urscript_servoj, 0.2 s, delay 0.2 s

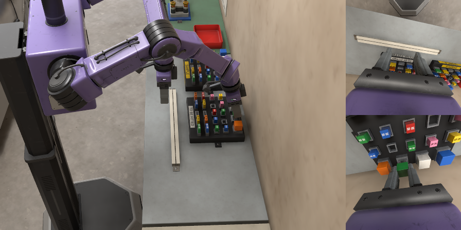R joints 117 -4 16 74 -23 -39 56, 633 -134 940, 25 -4 -97, 18 98 0, 27. L joints 111 5 70 103 85 81 -123, 371 -71 1022, 0 0 -100, 18 98 0, 60. Torso joints 833. Base. Camera 176 -1152 1987, 15 70 -70, 98 -21 -1
servoj([2.0489, -0.0617, 0.2851, 1.2904, -0.3988, -0.6872, 0.9739]) # right
rq_move(183) # right
servoj([1.9397, 0.0891, 1.2188, 1.7933, 1.4785, 1.4209, -2.1536]) # left
rq_move(93) # left
set_torso([0.833])
set_base([0.000, 0.000, 0.0000])

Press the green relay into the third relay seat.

servoj([2.0353, -0.0635, 0.2845, 1.2920, -0.4165, -0.6727, 0.9843]) # right
rq_move(255) # right
set_base([0.000, 0.000, -0.0002])
